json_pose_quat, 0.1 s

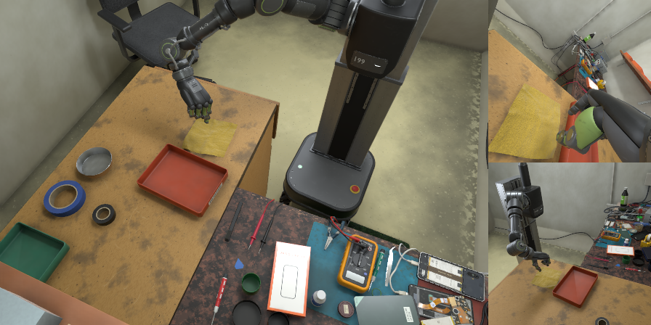R 463 -415 110, 21 -5 -98, 25 97 1, 24, tips 16 23 113, 17 77 113, 6 50 71, -12 46 64, -26 44 58. Camera 1042 48 924, -49 -26 -83, -46 89 0
{"arm": {"position": [0.463, -0.415, 0.110], "rotation": [0.108, 0.124, 0.986, -0.011], "gripper": 0.024, "thumb": [0.016, 0.023, 0.113], "index": [0.017, 0.077, 0.113], "middle": [0.006, 0.050, 0.071], "ring": [-0.012, 0.046, 0.064], "little": [-0.026, 0.044, 0.058]}}

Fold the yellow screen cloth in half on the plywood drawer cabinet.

{"arm": {"position": [0.462, -0.431, 0.095], "rotation": [0.119, 0.040, 0.992, -0.015], "gripper": 0.027, "thumb": [0.016, 0.021, 0.113], "index": [0.017, 0.079, 0.113]}}
